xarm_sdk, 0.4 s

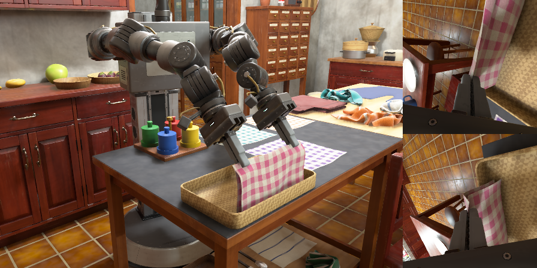R 858 -124 126, 65 17 -74, -72 -19 -67, 2. L 809 59 126, 65 18 -74, -72 -19 -67, 2. Base. Camera 1455 -517 418, -86 42 -30, 44 90 -1
right.set_servo_cartesian([858.4, -124.5, 126.2, -137.9, 0.0, -74.9])
right.set_gripper_position(17)
left.set_servo_cartesian([808.7, 59.3, 126.5, -137.9, 0.0, -74.8])
left.set_gripper_position(16)
base.move(0.0, 0.0, 0.0)

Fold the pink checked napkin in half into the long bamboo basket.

right.set_servo_cartesian([857.9, -124.1, 126.1, -138.0, 0.0, -74.9])
right.set_gripper_position(35)
left.set_servo_cartesian([808.7, 59.3, 127.1, -137.9, 0.0, -74.8])
left.set_gripper_position(27)
